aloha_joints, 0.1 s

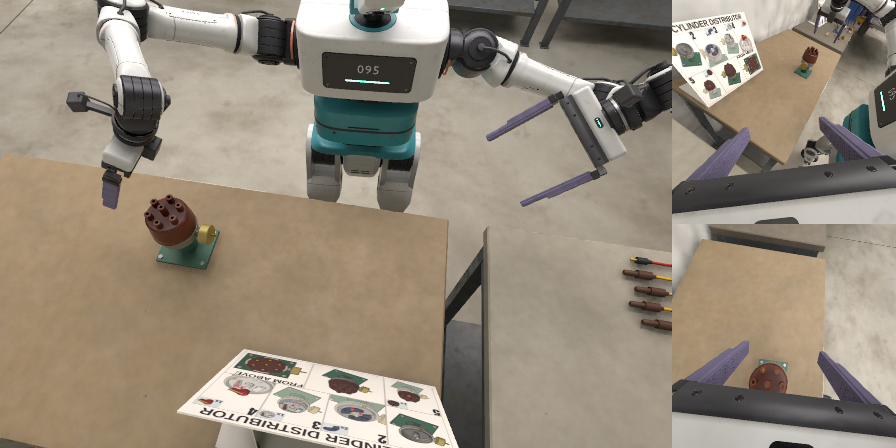R joints 137 56 -123 95 -91 113 120, 438 -472 254, -3 -51 -86, -100 7 -1, 128. L joints 51 73 -8 104 -53 99 -9, 384 284 310, 18 -74 -64, -80 -49 34, 128. Torso joints 381. Camera 883 10 903, -50 -6 -86, -11 99 0
[0.895, 1.271, -0.134, 1.808, -0.919, 1.720, -0.149, 1.00, 2.392, 0.970, -2.140, 1.653, -1.593, 1.976, 2.099, 1.00, 0.381]

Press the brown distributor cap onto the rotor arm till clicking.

[0.895, 1.271, -0.134, 1.808, -0.919, 1.720, -0.149, 1.00, 2.393, 0.969, -2.142, 1.649, -1.596, 1.983, 2.097, 1.00, 0.381]
